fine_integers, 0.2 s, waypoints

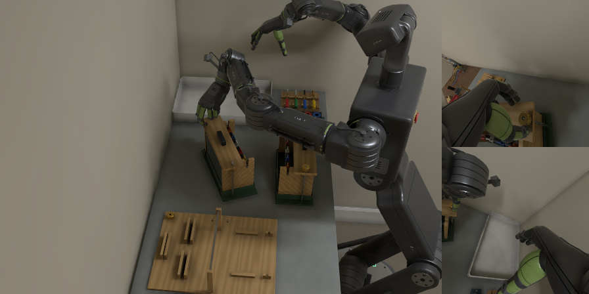R 470 -249 329, 0 0 -100, 100 1 0, 96, tips 15 -12 123, 21 106 124, 4 106 125, -13 107 122, -28 104 102. L 588 14 175, 0 0 -100, -33 -94 0, 48, tips 16 -11 125, 24 -75 125, 6 -74 126, -10 -41 65, -22 -39 59. Base. Camera -62 1376 1390, 30 -68 -67, -92 -40 -1
46951,-24877,32934,-22106,-22292,26,9600,1494,-1203,12306,2111,10564,12424,395,10633,12532,-1254,10668,12163,-2815,10436,10223,58766,1439,17534,30940,-5317,60,4840,1644,-1119,12504,2376,-7471,12538,598,-7447,12555,-961,-4059,6547,-2172,-3882,5926,0,0,0

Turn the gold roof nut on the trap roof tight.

46970,-24839,32934,-22113,-22294,39,9600,1492,-1200,12307,2112,10562,12425,393,10631,12533,-1256,10666,12164,-2816,10434,10224,58583,2736,17533,30938,-5305,15,3244,1244,-1719,12404,2380,-7547,12545,600,-7517,12550,-960,-4029,6486,-2158,-3882,5930,9,17,5
